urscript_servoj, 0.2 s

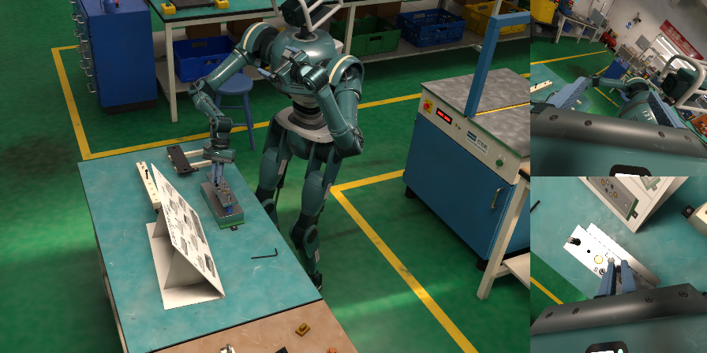R joints 58 14 -73 88 45 -79 40, 512 22 127, 33 19 -93, 47 -88 -1, 10. L joints 66 39 -10 98 -44 87 -2, 375 162 608, -20 -97 -11, -90 14 41, 110. Torso joints 477. Base. Camera 1634 1284 1367, -60 -54 -59, -69 72 4
servoj([1.0174, 0.2463, -1.2696, 1.5380, 0.7882, -1.3782, 0.6961]) # right
rq_move(231) # right
servoj([1.1435, 0.6811, -0.1822, 1.7126, -0.7637, 1.5261, -0.0320]) # left
rq_move(0) # left
set_torso([0.477])
set_base([0.000, 0.000, 0.0000])

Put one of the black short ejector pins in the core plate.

servoj([0.9991, 0.2441, -1.2789, 1.5204, 0.7710, -1.3524, 0.6914]) # right
rq_move(255) # right
